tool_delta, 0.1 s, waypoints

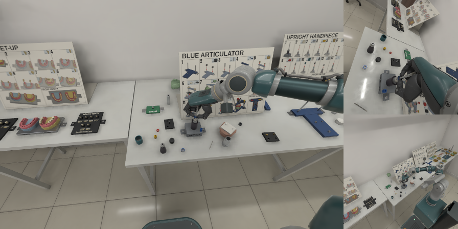R 95 424 356, 0 100 1, -93 0 37, 3, tips 17 33 106, 18 58 108, 6 43 70, -10 41 62, -21 39 56. Base. Head -6 49. Camera 520, 0 75 66, 100 0 0

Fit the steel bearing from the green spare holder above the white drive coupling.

R500500499500500500507t500494501i499507500m500500501r500500501l500500501 B500500500 E504501
